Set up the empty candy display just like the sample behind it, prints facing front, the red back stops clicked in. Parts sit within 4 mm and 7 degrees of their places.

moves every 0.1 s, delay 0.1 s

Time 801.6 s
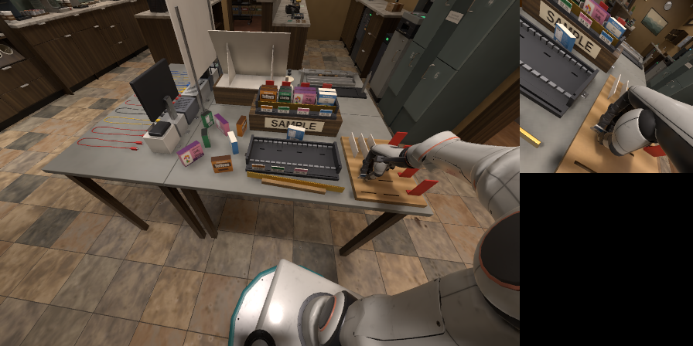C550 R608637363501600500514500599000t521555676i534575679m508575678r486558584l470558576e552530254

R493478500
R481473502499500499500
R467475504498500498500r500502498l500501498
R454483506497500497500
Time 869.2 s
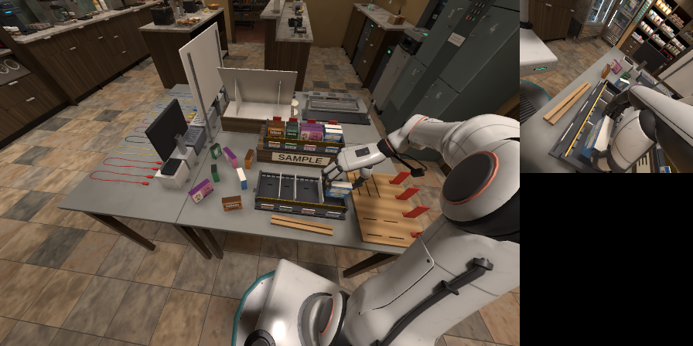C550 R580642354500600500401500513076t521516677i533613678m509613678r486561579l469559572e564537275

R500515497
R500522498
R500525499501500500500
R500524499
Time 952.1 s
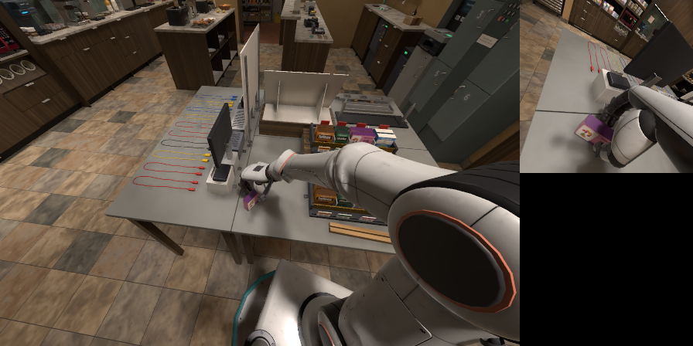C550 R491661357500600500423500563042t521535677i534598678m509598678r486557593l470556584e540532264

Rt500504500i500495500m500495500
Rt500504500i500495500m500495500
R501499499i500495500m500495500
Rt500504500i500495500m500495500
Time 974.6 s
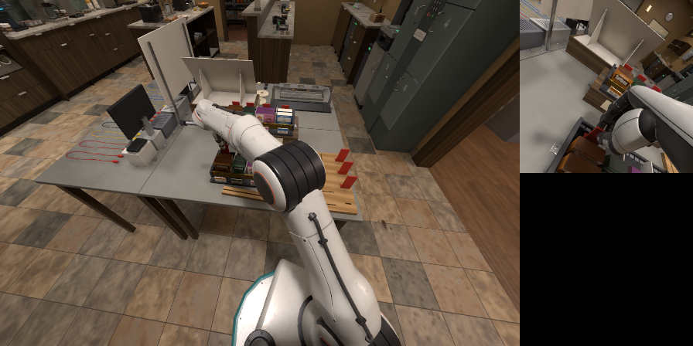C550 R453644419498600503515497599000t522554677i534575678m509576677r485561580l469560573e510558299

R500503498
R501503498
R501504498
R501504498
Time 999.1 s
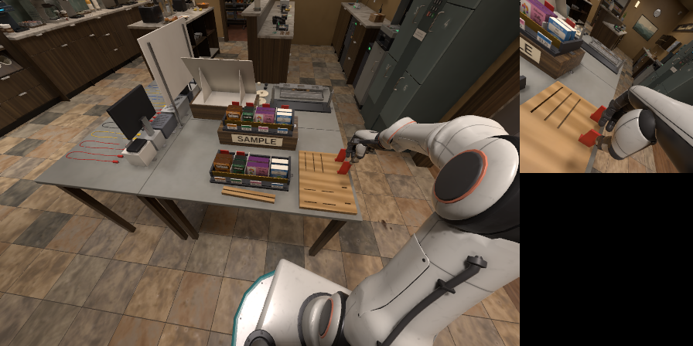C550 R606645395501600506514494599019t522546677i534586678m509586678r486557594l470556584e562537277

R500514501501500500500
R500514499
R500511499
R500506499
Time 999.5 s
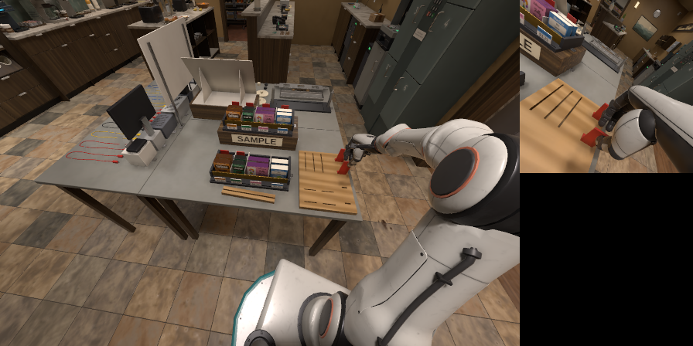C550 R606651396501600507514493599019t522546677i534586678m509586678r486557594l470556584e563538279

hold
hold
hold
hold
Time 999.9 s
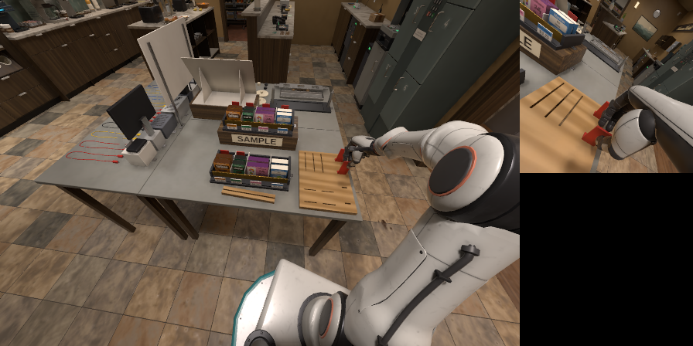C550 R606652396501600507514493599019t522546677i534586678m509586678r486557594l470556584e564539279

hold
R499499499
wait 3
Rt500507500i500495500m500495500
hold
Rt499507500i500495500m500495500
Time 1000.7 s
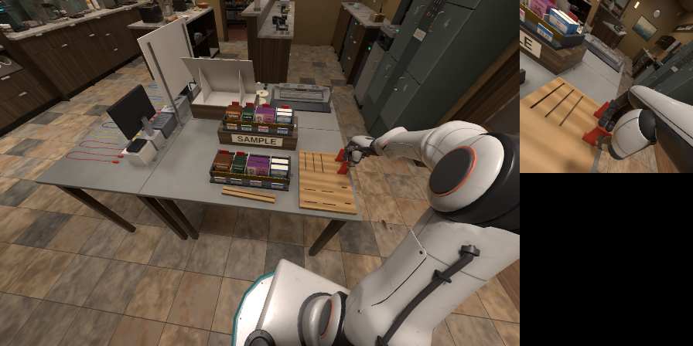C550 R605652396501600507514493599013t522549677i534584678m509584678r486557594l470556584e563539279

Rt499506499i500495500m500495500
Rt500506499i500495500m500495500
Rt500505500i500495500m500494500
Rt500502499i499499499m500498499
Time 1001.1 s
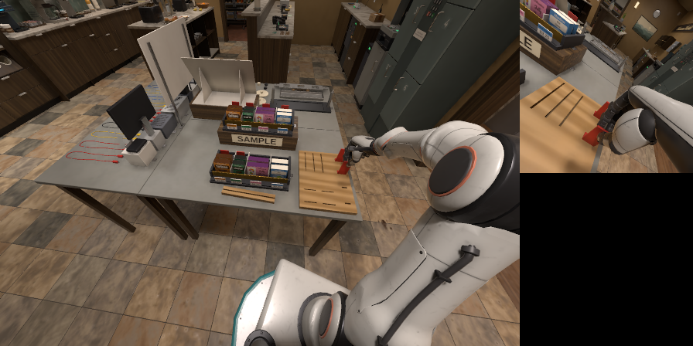C550 R605652396501600507514493599002t521555677i534579678m509579679r486557594l470556584e563539279

Rt501508497i499497499m499497498r500500498l500500498
Rt502514494i498495497m499495496r500500496l500500496
Rt502516494i499493497m499493496r500500496l501501496
Ri498492497r500500496l501501496
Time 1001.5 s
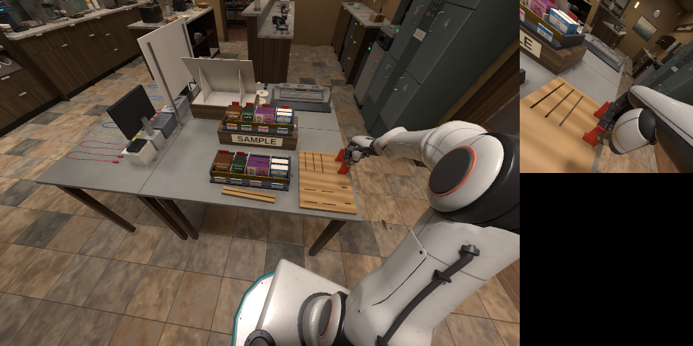C550 R605652396501600507514493599000t521556676i533578678m509578678r486557591l470556582e564539279

R500495499t501514496r500500496l501501497
R500487499r500500496l501501497
R497477500m500493497r500501496l500501497
R491468501t502514495r500501496l500501497
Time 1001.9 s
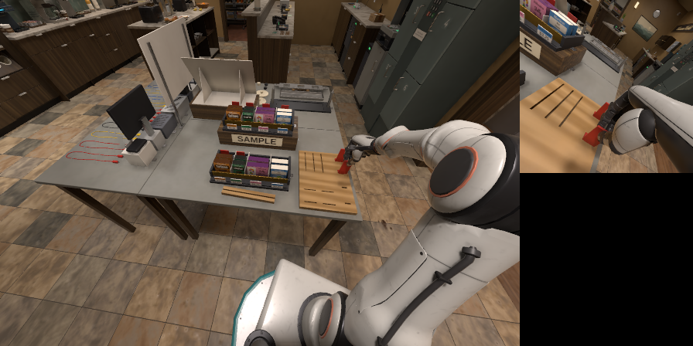C550 R605649396501600507514493599000t521557676i533578678m509578678r486557586l470557577e562537277

R478467503
R464472505r499501496l500501497
R454481506
R450487507
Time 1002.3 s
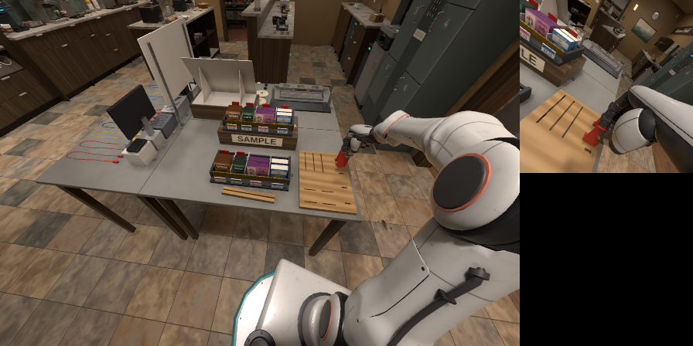C550 R594636398501600507514493599000t521557676i533578678m509578678r486558582l469559574e556534272

R449491507r500502499l500501499
R449494508500499501500
R448495508
R448495507r499502499
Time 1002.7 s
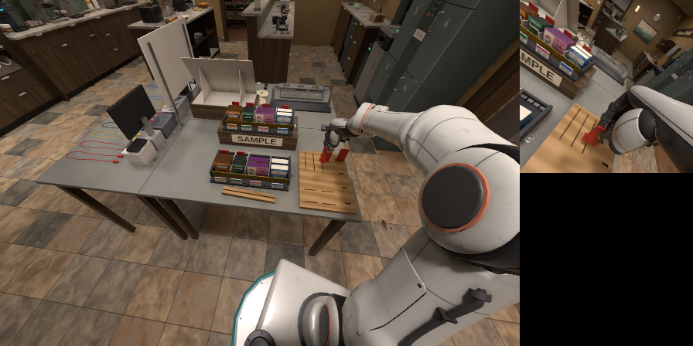C550 R572633402501600507513493599000t521557676i533578678m509578678r486560580l469560573e550533270

R448494507
R449494507
R450495507
R449495507
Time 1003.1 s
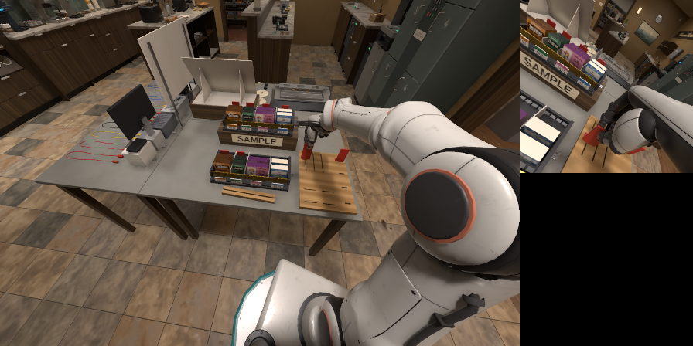C550 R549631405501600507513493599000t521557676i533578678m509578678r485561579l469560572e546533271

R448494508500499500500
R450495507
R449496507500499501500
R449497507
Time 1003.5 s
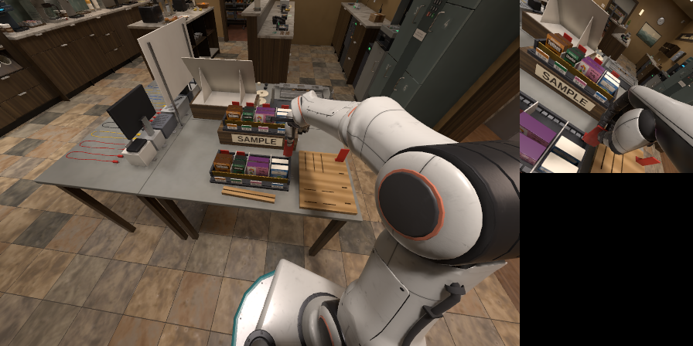C550 R527629409501600507513493599000t521557676i533578678m509578678r485561579l469560572e540535275

R449501507
R451506507
R457514506
R468522504
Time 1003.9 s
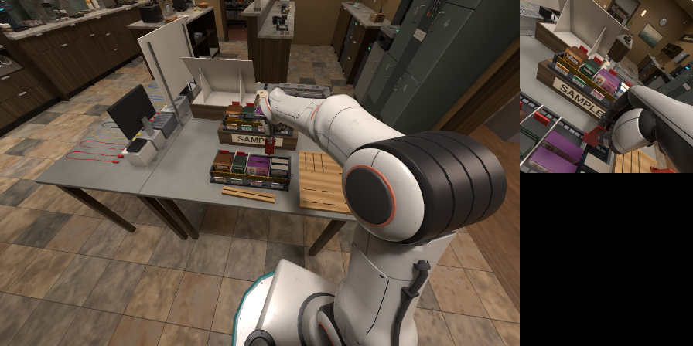C550 R505631413501600506512493599000t521557676i533578678m509578678r485561579l469560572e533538282

R480524502
R491521500
R498513499
R500506498
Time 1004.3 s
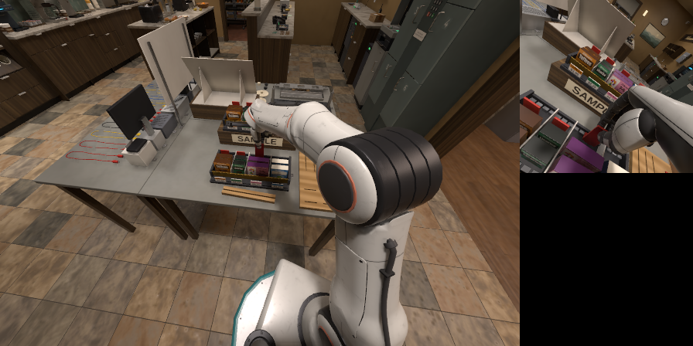C550 R497641414501600506512494599000t521557676i533578678m509578678r485561579l469560572e530541286

Rt501514496i499493498
R501498499
hold
R501499498
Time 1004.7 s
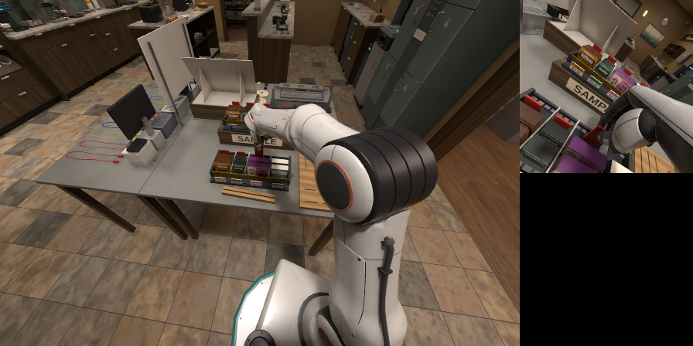C550 R497642414500600507512493599000t521557677i534578678m509578678r485561579l469560572e530541286

R501501497
R501503497
R501503497
R501503496
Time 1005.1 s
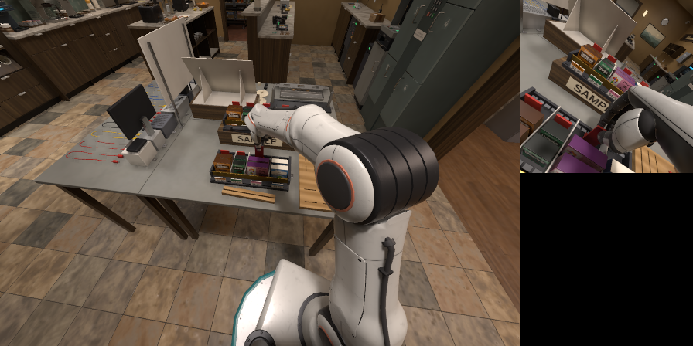C550 R497643413500600507512493599000t521557677i534578678m509578678r485561579l469560572e531541286

R501503496
R500503496
R500503496
R501503497
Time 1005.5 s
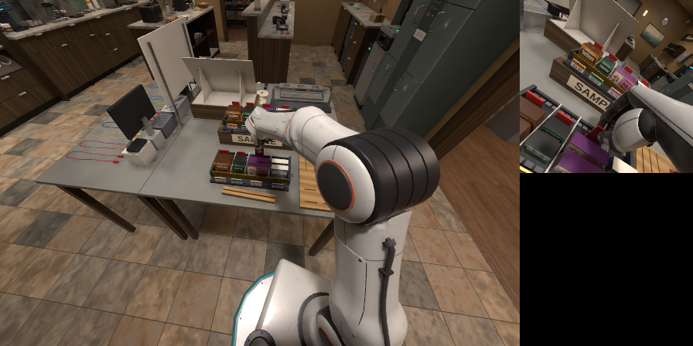C550 R497645412500600507512493599000t521557677i534578678m509578678r485561579l469560572e530541286

R501503498
R501503498
R501503498
R500503498
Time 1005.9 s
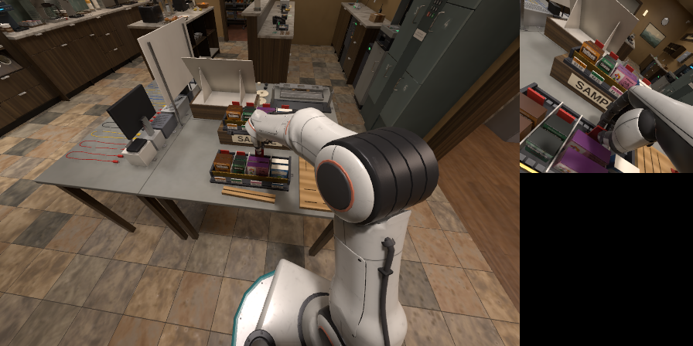C550 R497647412500600507512493599000t521557677i534578678m509578678r485561579l469560572e530541286

R500504499
R500504499
R501503499
R501502498
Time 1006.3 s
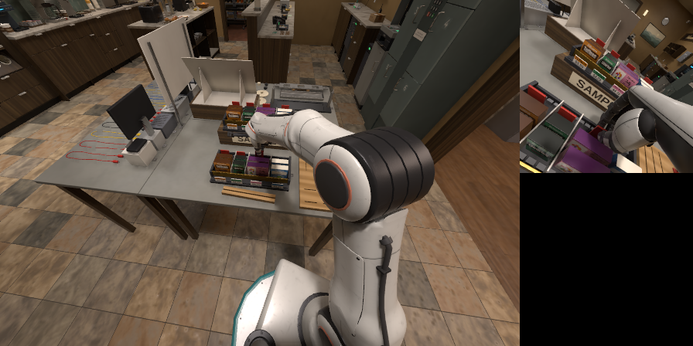C550 R497649411500600507512493599000t521557677i534578678m509578678r485561579l469560572e530542287

R501502499
R500503499
R500503499
R501502499
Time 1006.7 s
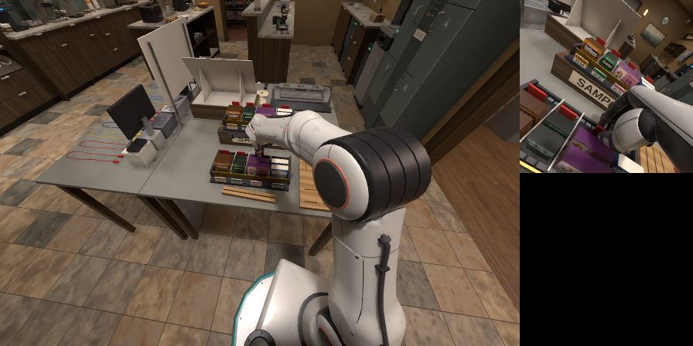C550 R497651411500600507512493599000t521557677i534578678m509578678r485561579l469560572e530542287

R501500499
hold
hold
Rt500507498i499496499m500496499
Rt500501500i500499500m500499500
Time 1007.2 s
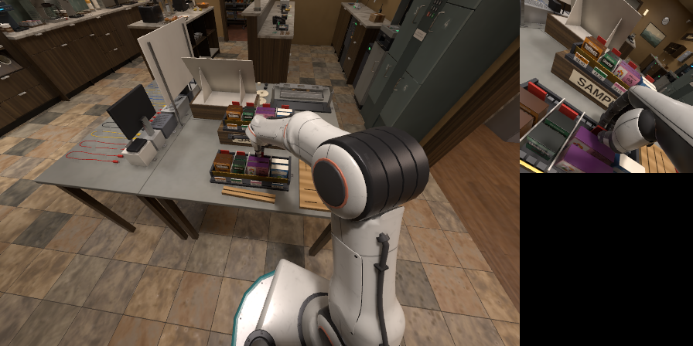C550 R497651411500600507512493599000t521557677i534578678m509578678r485561579l469560572e530542287

Rt500499500i500501500m500501500
Rt500499500i500502500m500502500
Rt500498499i500503499m500502499
Rt500498500i500503500m500503500
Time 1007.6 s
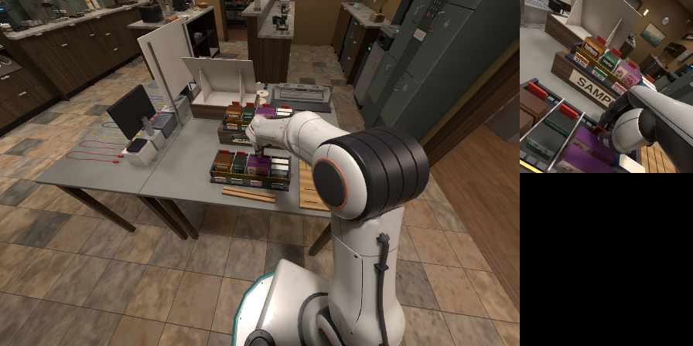C550 R497651411500600507512493599004t521555677i534580679m509580679r485561579l469560572e530542287

Rt500495500i500504500m500504500r500497504l501497503
Rm500503500r501496505l500498504
Ri500501500r500499507l501497508
Rr500499505l501499505
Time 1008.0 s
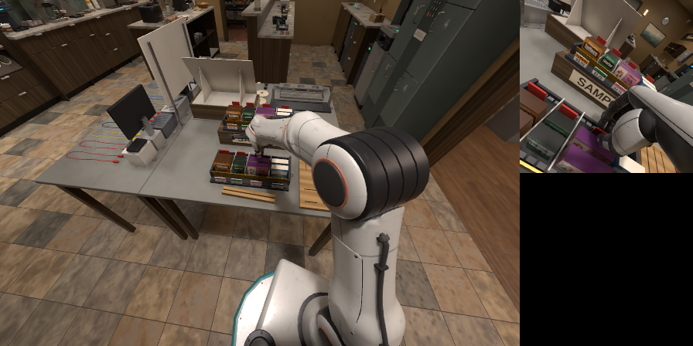C550 R497651412500600507512493599012t521550677i534584678m509584678r486558584l469557576e530542287

hold
Rr500500503l500500502
Rr500500503l500500502
Rr500500503l500500502
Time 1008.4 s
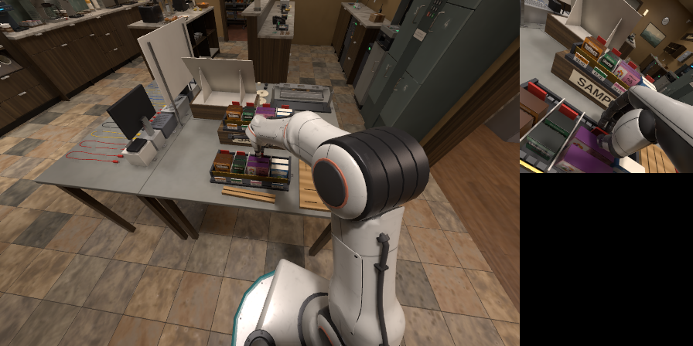C550 R497651412500600507512493599013t521550677i534583678m509584678r486558589l469556581e530542287

Rr500500503l501500502
Rr500500503l501500502
hold
Rl500499501
R501499498l500499501
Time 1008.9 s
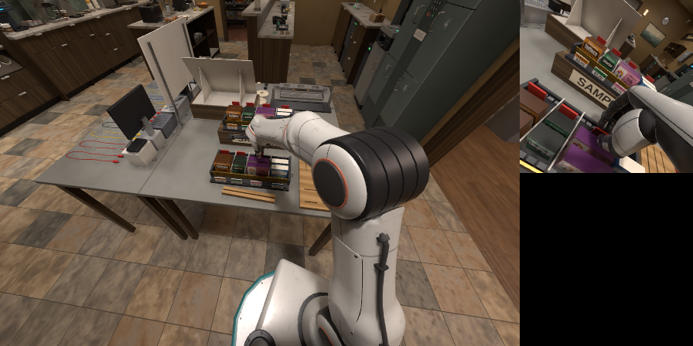C550 R497651412500600507512493599013t521550677i534583678m509584678r486558593l470556584e530542287

hold
hold
hold
R501492499
R501485500
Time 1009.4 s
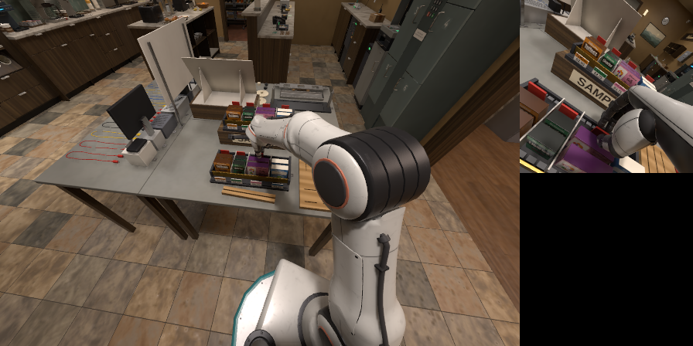C550 R497651411500600507512493599013t521550677i534583678m509584678r486557593l469555585e530542287

R503483505499501500500
R505488510496501500500
R505496513495501500500
R505502511496501500500
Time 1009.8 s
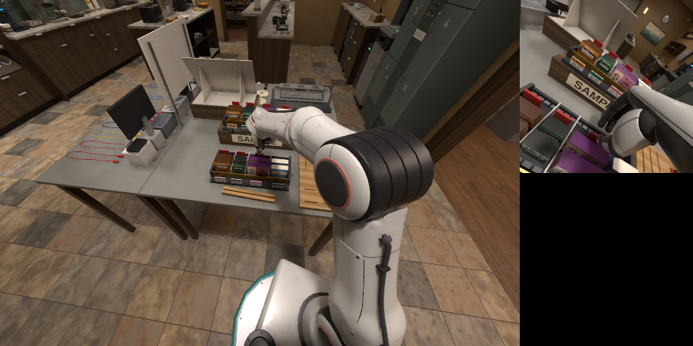C550 R499645414500600503513497599013t521550677i534583678m509584678r486557593l469555585e530543290

R503504506
R502504501500500500500
R501505498
R501507498
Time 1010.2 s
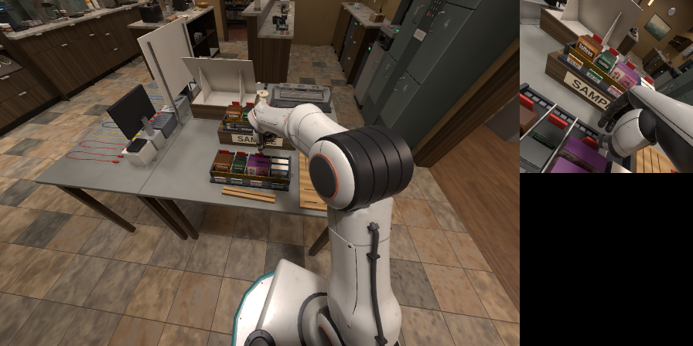C550 R500647417500600500514500599013t521550677i534583678m509584678r486557593l469555585e530545292

R500510498t501499500
R501512498
R501512498
Rt501497501
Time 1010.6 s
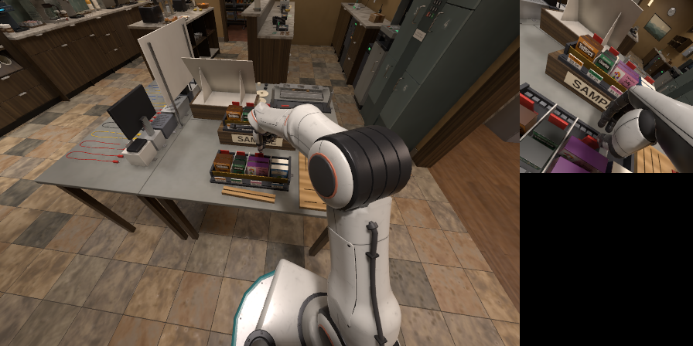C550 R499648417500600501514500599011t521551676i534583678m509584678r486557593l469555585e530545293

Rt501496501
hold
R502510498t501493501i500503500m500502500
R502503498
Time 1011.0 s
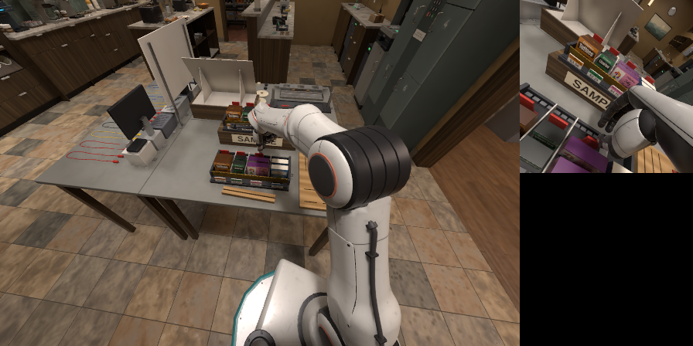C550 R499648417500600500514500599013t521550676i534584678m509584678r486557593l469555585e530545293

R504495498t502493502
R514485498t501493502
R527478498t500498501
R541482499501500500500t499502500
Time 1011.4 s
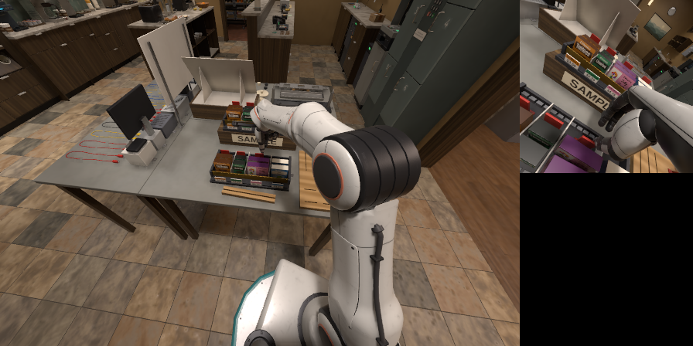C550 R505642417500600501514499599022t522543678i534586678m509586678r486557593l469555585e533543290

R549491499501500500500t499504499
R552496500
R552497499
R553497499501500500500
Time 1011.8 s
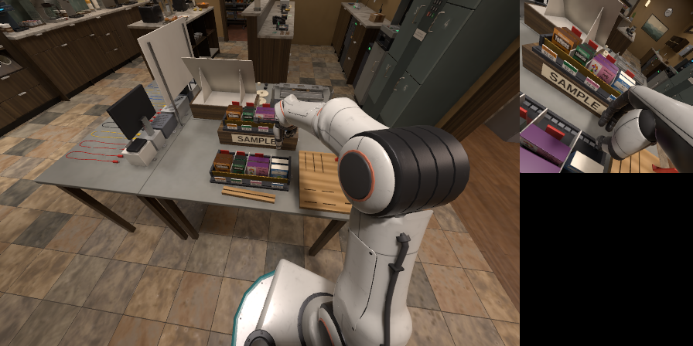C550 R527640417500600501514499599018t521547677i534586678m509586678r486557593l469555585e540540287

R553498499
R553498499
R552499499501501499500
R552499499
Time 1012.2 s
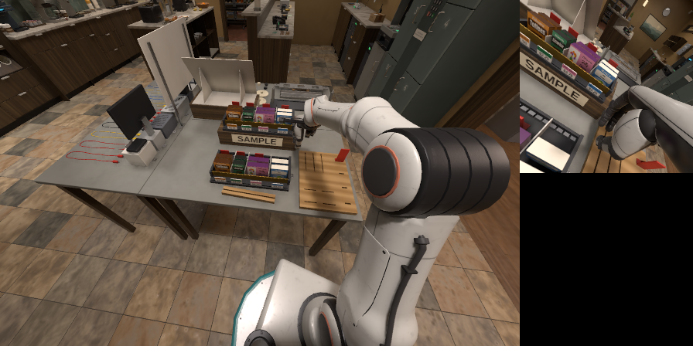C550 R550640417500600502514497599018t521547677i534586678m509586678r486557593l469555585e547539286

R553498499
R553498499501500500500
R552499499
R553499499
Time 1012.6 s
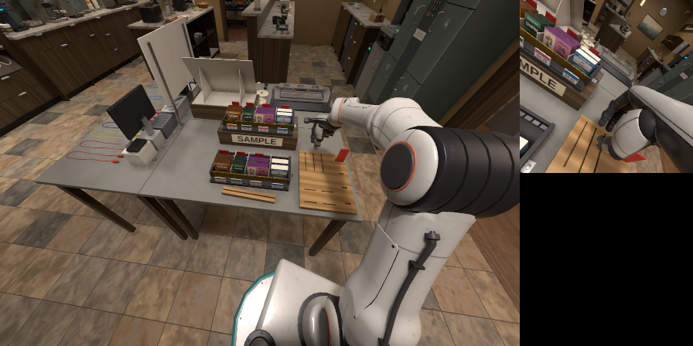C550 R572640417500600503514497599018t521547677i534586678m509586678r486557593l469555585e554541287

R553499499501500499500
R552499499502500499500
R552500498
R547502499501501500500
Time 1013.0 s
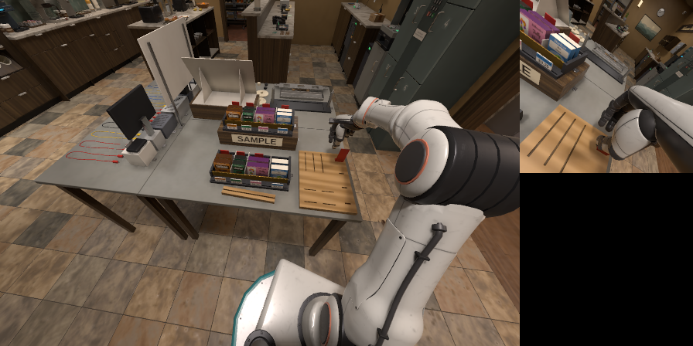C550 R595640417501600504513495599018t521547677i534586678m509586678r486557593l469555585e562543289

R539504499
R528507499
R518507499501500499500
R508504499
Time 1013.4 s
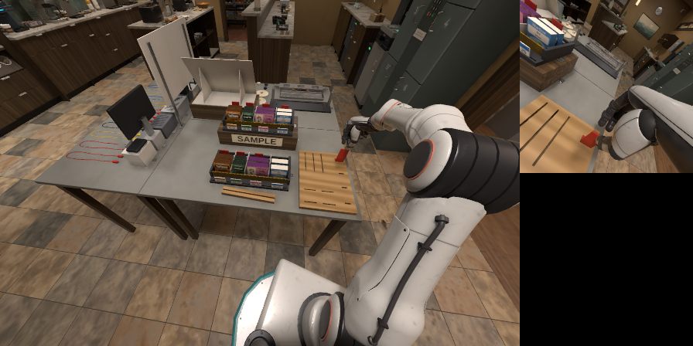C550 R608643417501600505514495599018t521547677i534586678m509586678r486557593l469555585e567547292

hold
hold
R500499499
R500500499
R500504500501500500500
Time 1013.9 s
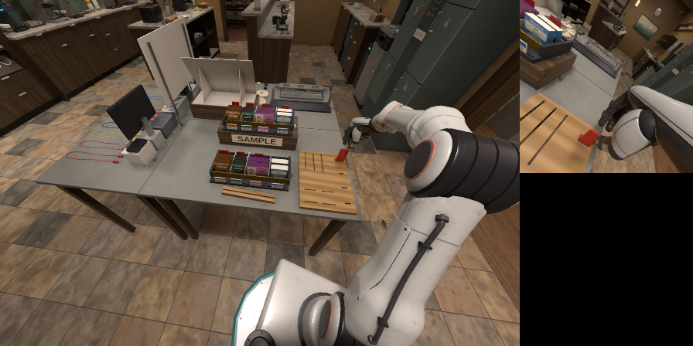C550 R609643417501600505514494599018t521547677i534586678m509586678r486557593l469555585e567547292

R499509501
R499514501501500500500
R499516500
R500514499501500500500
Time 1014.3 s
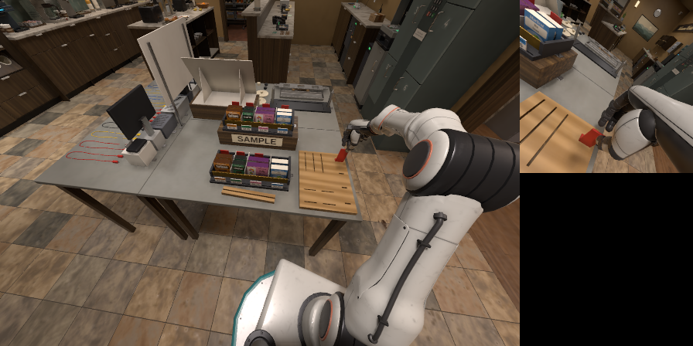C550 R609648418501600506514493599018t521547677i534586678m509586678r486557593l469555585e568548294

R500510499
R500504499
hold
hold
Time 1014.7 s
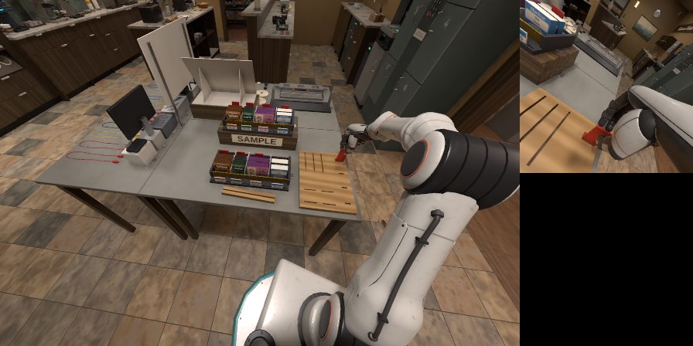C550 R609652418501600507514493599018t521547677i534586678m509586678r486557593l469555585e568549295

hold
Rt500503500i500496500m500497500
Rt500505500i500494500m500495500
Ri500494500m500494500
Rt500505500i500494500m500494500
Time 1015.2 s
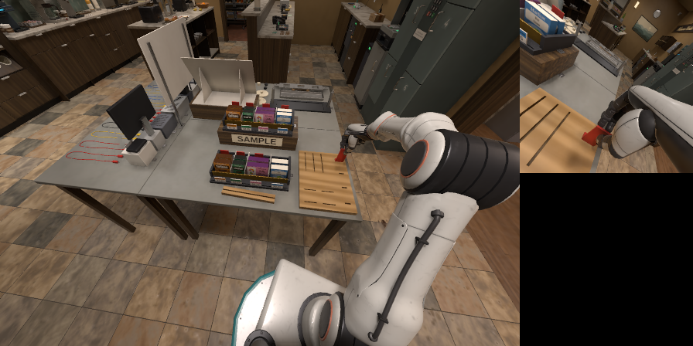C550 R609652418501600507514493599009t521551677i534581678m509581678r486557593l469555585e568549295

Rt500505500i500494500m500494500
Ri500494500m500494500
Rt500501499i500498499m499499499
Rt501507497i499497498m499498498r500500499l501500499
